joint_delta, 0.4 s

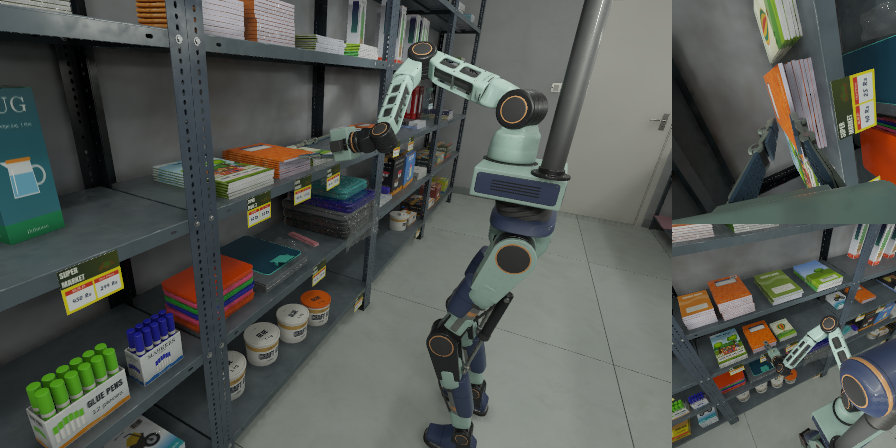R joints 18 68 58 124 20 -87 39, 622 207 1025, 96 2 -27, -27 0 -96, 24. Torso joints 422. Base. Camera -66 1200 1263, 45 -81 -38, -86 -51 5

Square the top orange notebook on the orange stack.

R502499497473498529493500 B500500500
